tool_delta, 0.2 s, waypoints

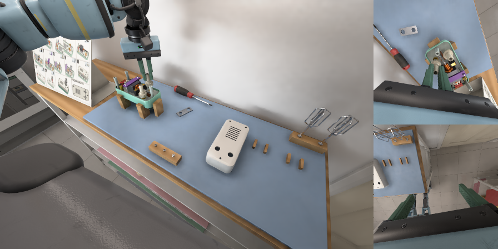R 445 130 47, -1 100 0, 91 0 -42, 110. L -140 269 476, 0 100 0, -97 0 -23, 12. Base. Head 25 48. Camera 427, 0 74 67, 100 0 0

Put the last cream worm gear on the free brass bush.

R500500500 L500500506500500500497 B500500500 E499500
